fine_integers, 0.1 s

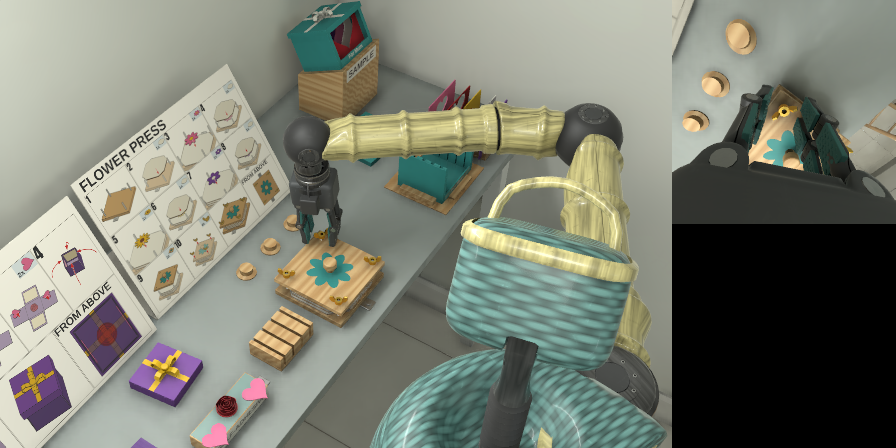R 724 -209 870, -2 -9 -100, -73 -68 8, 40. Base. Camera -290 462 2143, 57 -40 -72, -57 -82 0
72367,-20946,87043,27969,-12233,228,3954,0,0,0

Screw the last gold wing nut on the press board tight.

72346,-20964,86983,30172,-5589,413,3957,-1,0,-2
